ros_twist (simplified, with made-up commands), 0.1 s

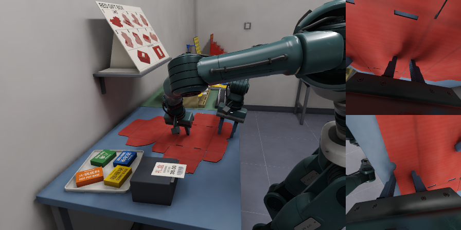R 358 -6 18, 19 4 -98, 96 22 20, 42. L 522 70 18, 11 -50 -86, 98 19 1, 34. Base. Camera 67 802 453, 53 -76 -38, -83 -55 -4

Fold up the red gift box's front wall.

right_twist: {linear: {x: 0.011, y: 0.003, z: 0.063}, angular: {x: 0.02, y: -0.25, z: 0.02}}
right_gripper: {position: 0.036}
left_twist: {linear: {x: 0.000, y: 0.000, z: 0.000}, angular: {x: 0.00, y: 0.00, z: 0.00}}
left_gripper: {position: 0.035}
cmd_vel: {linear: {x: 0.000, y: 0.000}, angular: {z: 0.00}}
